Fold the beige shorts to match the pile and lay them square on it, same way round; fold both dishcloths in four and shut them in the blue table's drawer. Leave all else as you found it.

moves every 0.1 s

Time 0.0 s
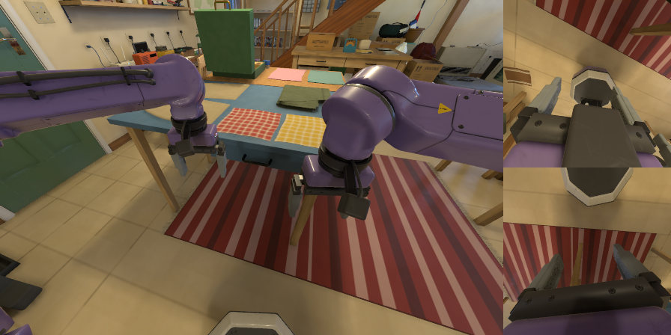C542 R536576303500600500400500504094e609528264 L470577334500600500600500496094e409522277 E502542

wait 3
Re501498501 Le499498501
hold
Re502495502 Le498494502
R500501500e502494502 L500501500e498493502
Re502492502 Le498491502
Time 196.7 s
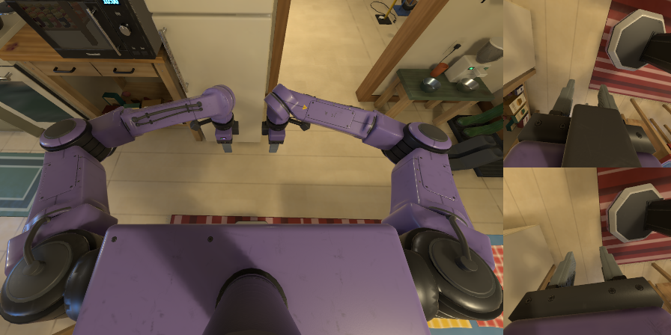C566 R522642339500600500500500400046e598589302 L480642340500600499500499400046e403585303 E500566

B549500500
B541500500
B532500500
B523500500
B513500500
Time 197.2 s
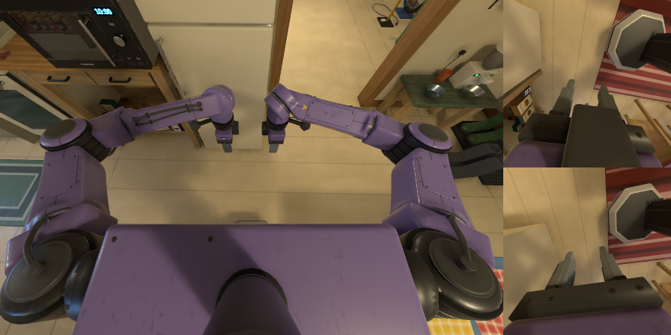C566 R522642339500600500500500400046e598589304 L480642340500600499500499400046e403585305 E500566

hold
hold
hold
L500501499
hold
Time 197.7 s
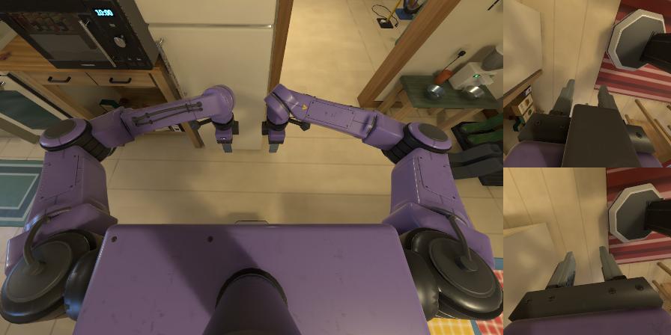C566 R522642340500600500500500400046e598589305 L480642340500600500500500400046e403585306 E500566

hold
hold
hold
B501500499
B504500495
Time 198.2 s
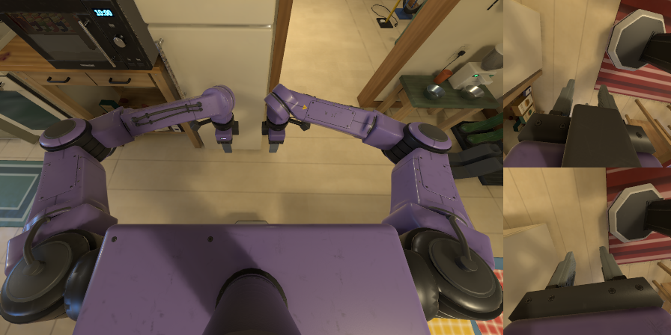C566 R522642340501600500500500400046e598589305 L480642340500600500500500400046e403585306 E500566

B509500488
B515500480
B521499472
B527499465
R501502501 L502502501 B532499459
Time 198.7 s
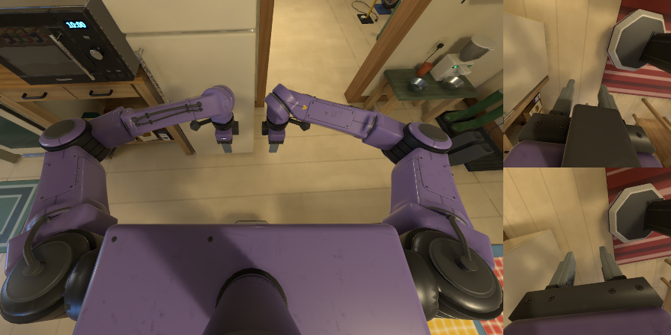C566 R522642340501600501500501400046e597589305 L480642340500600500500500400046e402585304 E500566

B536499454
B541498446
R504501499 B545498440
B550497434
R509496491 B553496429
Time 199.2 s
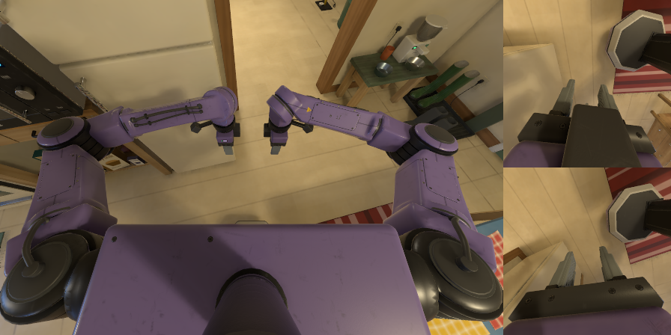C568 R523642333500600499500499400046e599587295 L481642333500600498500498400046e402582292 E500566

L503493489 B556496425
B559496424
B562495421
B565495416
B566494413
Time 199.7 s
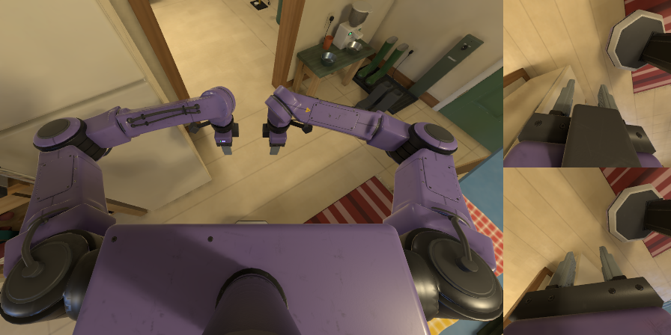C567 R523641333501600500500500400046e600587297 L481641334501600499500499400046e401582292 E500566

B567494412
B568494410
R500499496 L500499496 B569494412
B568494412
B567494412
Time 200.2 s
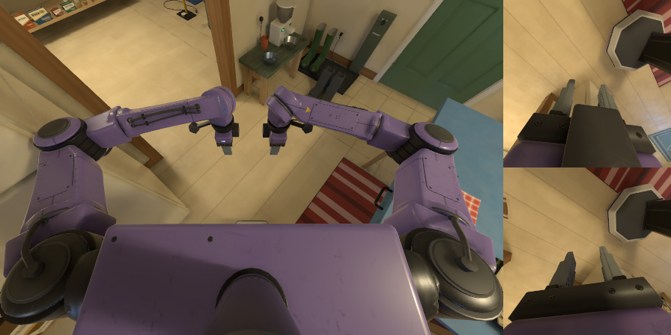C567 R523641334501600500500500400046e600587298 L481641334500600499500499400046e401582293 E500566

B566494414
B565494416
B563494419
L500500498 B561494423
B558495427
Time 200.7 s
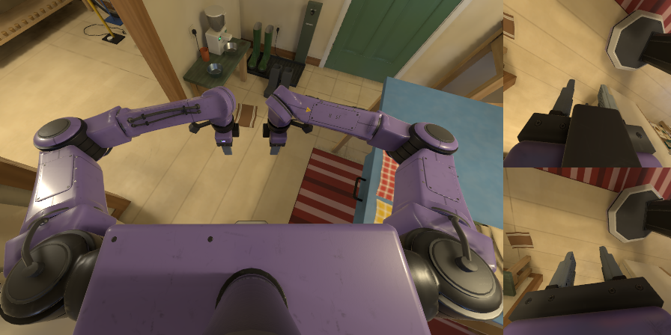C567 R523641334501600500500500400046e599586298 L480641334500600499500499400046e400582294 E500566

B554495433
B550496438
B546496444
R499505509 L499505508 B542497451
B538497457
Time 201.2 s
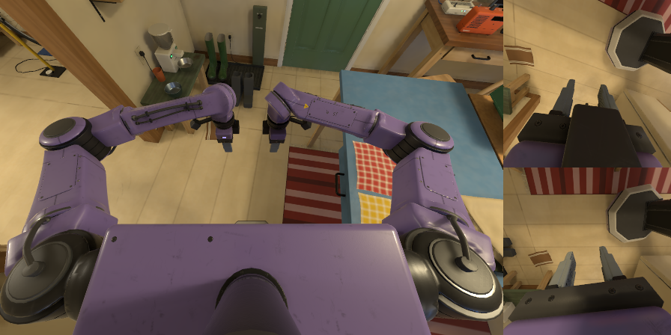C567 R523641339501600500500500400046e598586303 L480641339500600499500499400046e403583301 E500566

L500498496 B533498464
B527498471
R500498497 L500498497 B522499479
B517499485
R497500501 L497500501 B512499491
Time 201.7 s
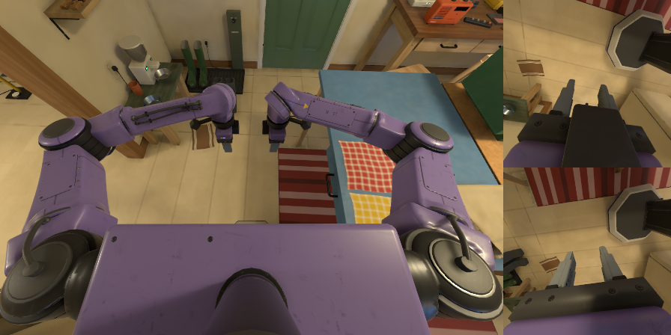C566 R522641339500600500500500400046e598586304 L480641340500600499500499400046e403583305 E500566

B506499495
B504499499
B511499499
B523499499
B537499503
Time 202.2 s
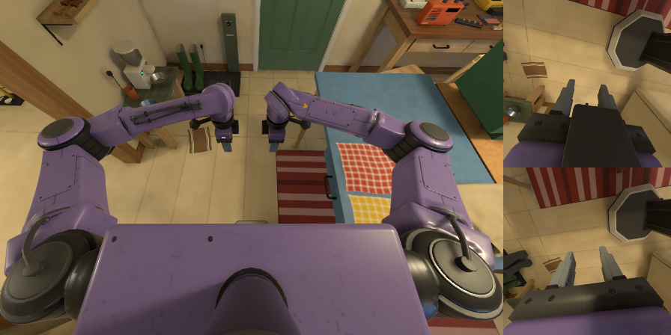C566 R522640341501600501500501400046e598587306 L480640341500600500500500400046e403583306 E500566

L501504506 B547500510
B557501511
B563501511
B568502509
B569502508
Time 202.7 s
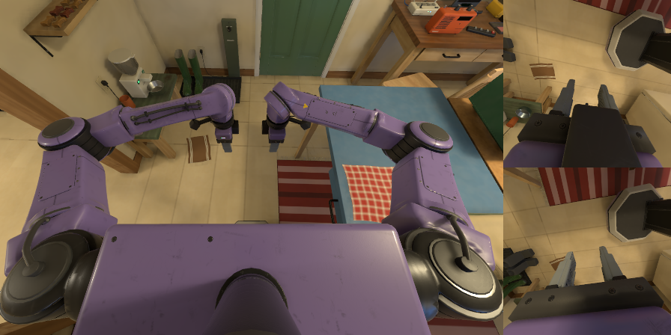C566 R522640340501600501500501400046e599587302 L480640340500600500500500400046e403583303 E500566

B569502507
B567502504
B562502503
B554502502
B544502501
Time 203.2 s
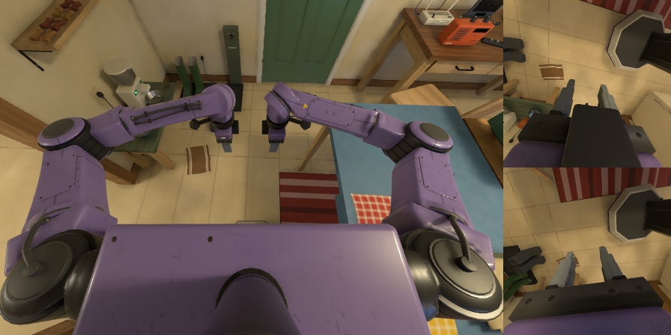C566 R522641339501600500500500400046e599586302 L480641339500600499500499400046e403583303 E500566

B533502499
B521502497
hold
B502502494
B500502489
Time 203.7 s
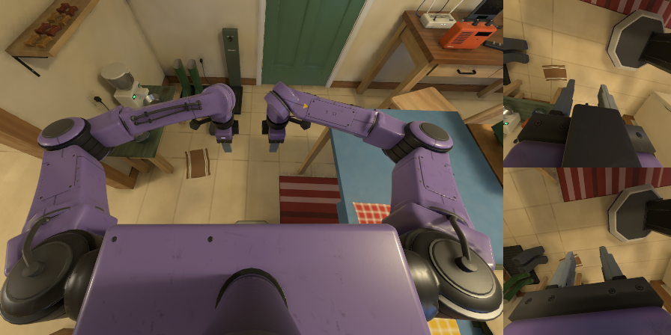C566 R522640340501600500500500400046e598586306 L480641340500600499500499400046e403583306 E500566

B500502482
B500502475
B501502468
R502500500 B501502462
L501499499 B501502455
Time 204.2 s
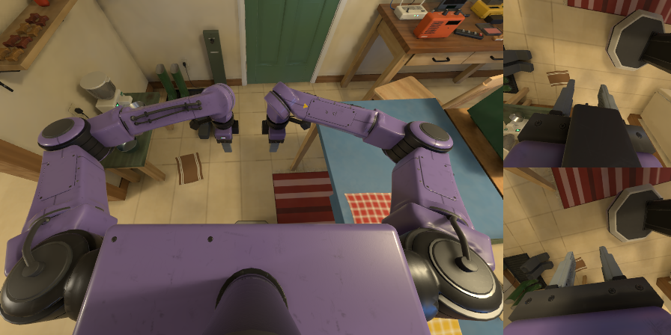C566 R522640340501600500500500400046e597586307 L480641340500600499500499400046e402583304 E500566

B502502449
B502502443
L501500501 B502502437
B502502432
R501500499 B503501429
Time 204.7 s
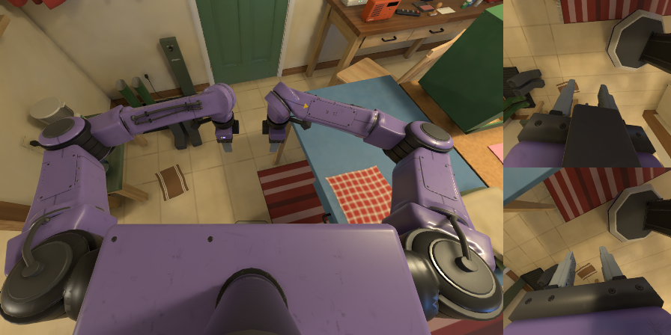C566 R522640340501600500500500400046e597586307 L480640340500600499500499400046e401583304 E500566

L501500499 B503501424
B503501420
L501500500 B504501416
B504501413
B504501410
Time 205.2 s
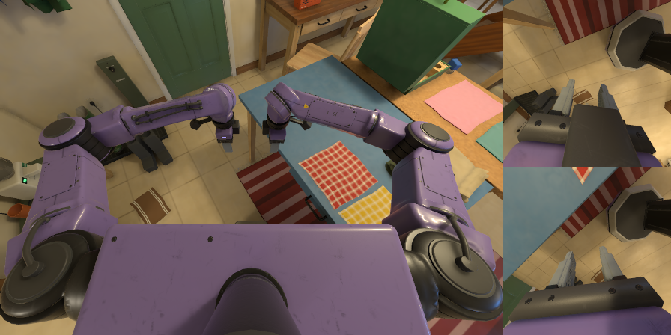C566 R523641340501600500500500400046e596586308 L480641340500600499500499400046e401583303 E500566

B504501408
R501499499 B504501408
B504501406
B504501406
R502500499 B506501406
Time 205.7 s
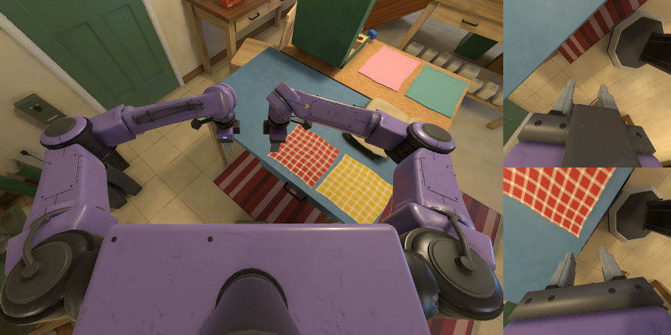C566 R525640340501600501500501400046e602587308 L483640340501600500500500400046e407583304 E500566

B506501406
B506501406
B505501408
B504501412
B504501417
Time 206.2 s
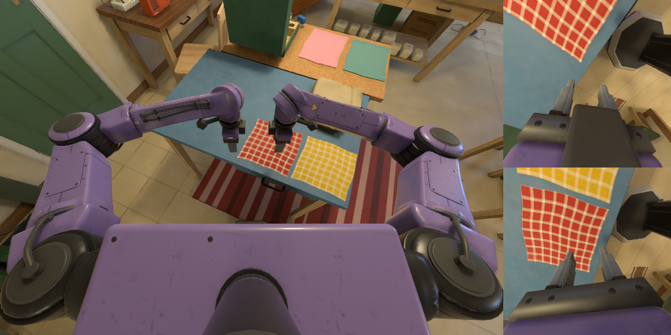C566 R529641339500600500500500400046e607587305 L487641340500600499500499400046e412583306 E500566

B504501423
B505501427
B505502431
B505502436
R495500499 B504502441
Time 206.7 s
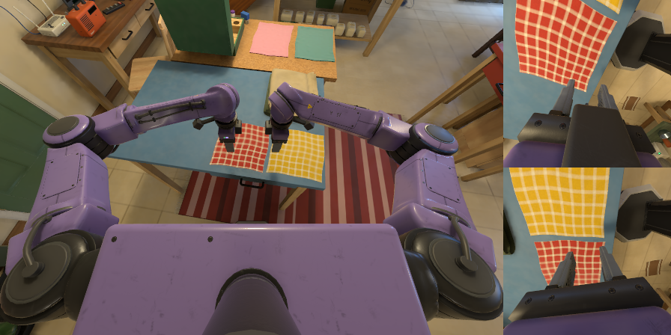C566 R524641339500600500500500400046e598587305 L481640340499600499500499400046e403582305 E500566

B503502447
B502502454
L495500500 B501502462
R500500500 B501502470
B500502476
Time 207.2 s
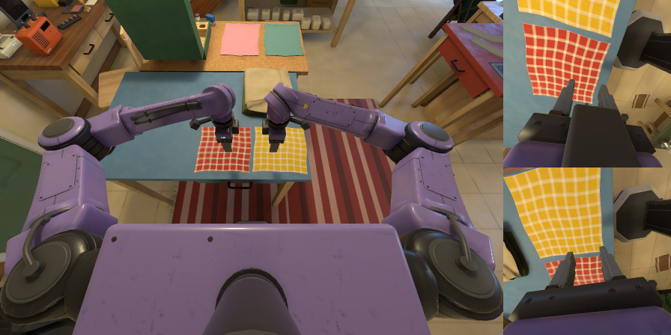C566 R522640339501600500500500400046e598586306 L480640340500600499500499400046e403583305 E500566

R501500500 L501500499 B501502485
L498500499 B500502492
hold
hold
hold
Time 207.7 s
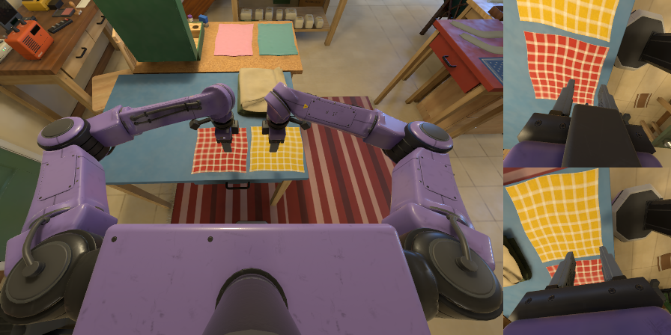C566 R522640340501600500500500400046e599587305 L480640340500600499500499400046e403583306 E500566

hold
R500500500
L500500500
hold
hold
hold
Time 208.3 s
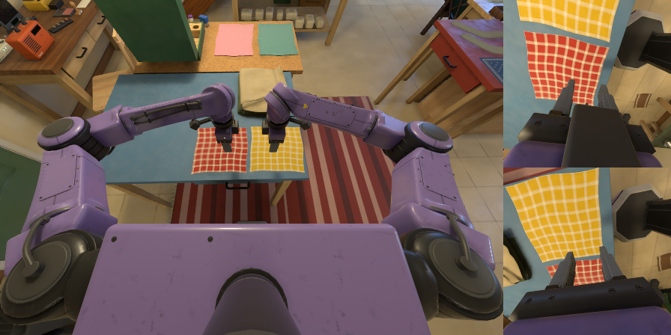C566 R522640340501600500500500400046e599587305 L480640340500600499500499400046e403583306 E500566

R505504502 L505504502 B500500500
R510508505500500500503 L509508506500500500503
R517514510 L516514510
R523519513 L522518514
R528523516500501500500 L528523516500501500500e530515511
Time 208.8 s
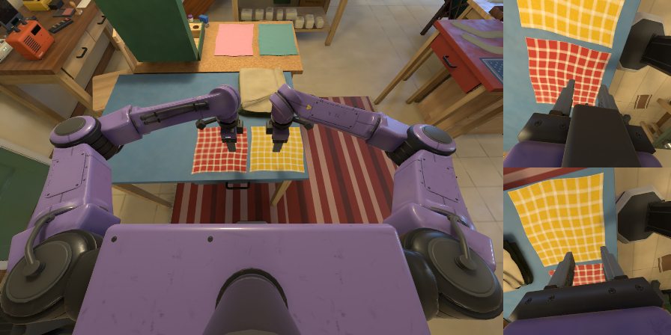C566 R527644342501600500500500400049e601588303 L484644343500600499500499400046e408584309 E500566

R532526517 L531526517500501500504e534518510
R533527518 L532527518
R534527519 L532528519
R534527519 L532528520
R533527519500501500503 L532528519e541516504
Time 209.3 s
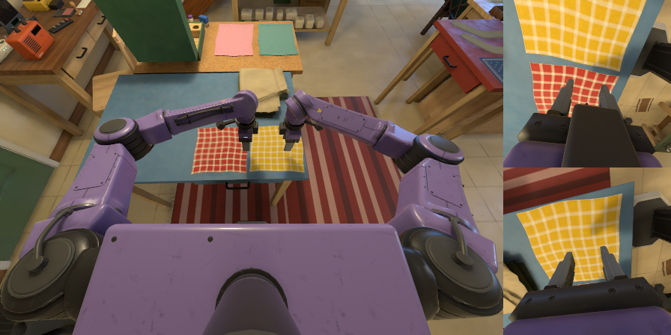C566 R541656350500600500499500400049e606591299 L498656350499600498499498400050e424591313 E500566

R531526517 L531525519502501499500
R528523516 L528523516
R523518513 L522519514
R517514509 L516515510
R510508505 L510508506
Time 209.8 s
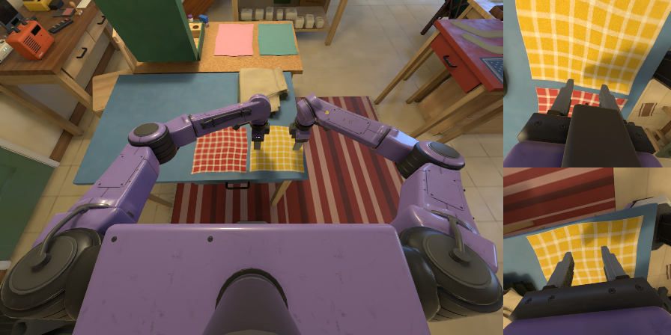C566 R552665356500600500498500400052e608593296 L509665357500600499498499400050e439595313 E500566

hold
hold
hold
hold
L500500500
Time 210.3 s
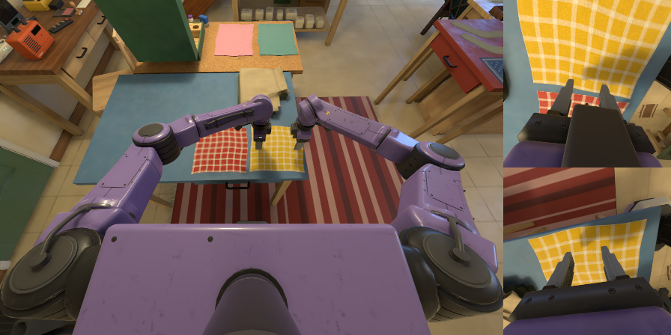C566 R553666357500600500498500400052e608594296 L510666358500600500498500400050e441596313 E500566

R501499500
L500499500
hold
R500499500
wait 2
R499505500 L500505500
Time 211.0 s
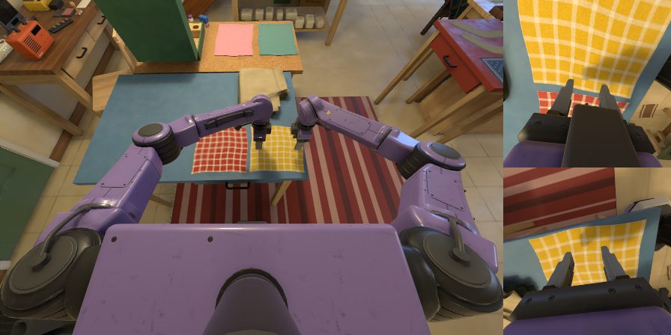C566 R554666357500600500498500400052e608593296 L510666358500600500498500400050e441596313 E500566

R499510500 L500510500
R499514499 L500514499
R499514499 L500514500e503509496
R499514499 L499515500
R500514500 L499515500
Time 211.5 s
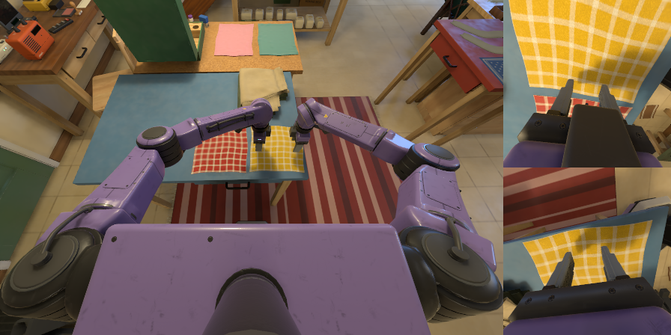C566 R553671357500600500498500400052e607595296 L510671358500600500498500400050e442598312 E500566

R500514500 L500514500
R500514500 L500514500
R500510500
R500505500 L500505499
hold
